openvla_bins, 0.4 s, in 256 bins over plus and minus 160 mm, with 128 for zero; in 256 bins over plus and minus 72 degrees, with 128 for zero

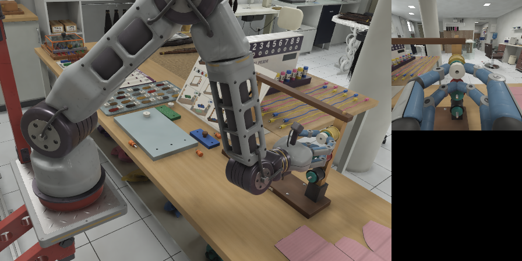R 316 33 807, 81 -22 55, 58 44 -68, 20, tips 18 -17 146, 18 19 146, -18 5 142, -18 -5 142. Base. Camera 648, 8 -86 -51

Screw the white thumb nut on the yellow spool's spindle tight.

125 125 131 158 120 148 6 128 128 128 127 128 128 128 128 128 128 128 128 128 128 128
